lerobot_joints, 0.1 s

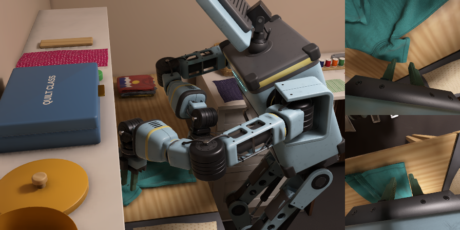R joints 109 -5 -99 104 70 -87 110, 354 104 68, 21 1 -98, -1 100 1, 34. L joints 109 28 -93 84 76 -85 97, 583 165 72, 12 11 -99, -63 77 0, 34. Torso joints 419. Base. Camera 601 1244 990, -13 -85 -52, -99 16 -1
{"right_j1.pos": 108.8, "right_j2.pos": -4.8, "right_j3.pos": -98.9, "right_j4.pos": 104.3, "right_j5.pos": 70.1, "right_j6.pos": -87.2, "right_j7.pos": 110.3, "right_grip.pos": 31, "left_j1.pos": 108.7, "left_j2.pos": 28.0, "left_j3.pos": -93.1, "left_j4.pos": 84.3, "left_j5.pos": 75.7, "left_j6.pos": -84.7, "left_j7.pos": 97.1, "left_grip.pos": 31, "t1.pos": 419.5, "forward.pos": 0.0, "left.pos": 0.0, "turn_left.pos": 0.0}

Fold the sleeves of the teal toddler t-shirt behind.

{"right_j1.pos": 107.5, "right_j2.pos": -5.3, "right_j3.pos": -100.6, "right_j4.pos": 103.2, "right_j5.pos": 68.5, "right_j6.pos": -85.9, "right_j7.pos": 110.5, "right_grip.pos": 31, "left_j1.pos": 107.5, "left_j2.pos": 27.1, "left_j3.pos": -93.6, "left_j4.pos": 82.0, "left_j5.pos": 75.7, "left_j6.pos": -83.8, "left_j7.pos": 101.2, "left_grip.pos": 31, "t1.pos": 419.3, "forward.pos": 0.1, "left.pos": 0.0, "turn_left.pos": 0.0}
